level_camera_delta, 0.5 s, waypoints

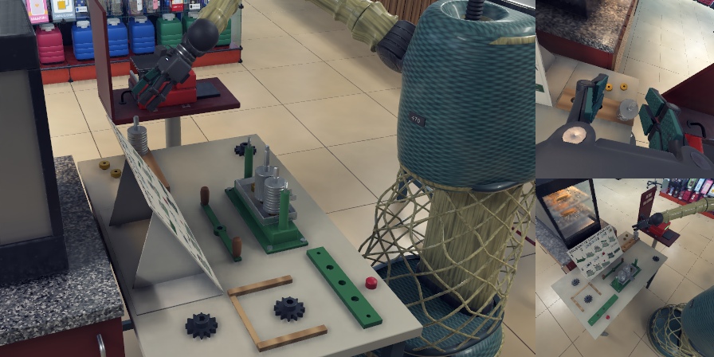R -306 759 1679, -67 68 -29, -39 0 92, 63. Base. Camera 969, 2 51 86, 100 -4 0

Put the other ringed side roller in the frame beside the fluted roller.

R469509525501501501500
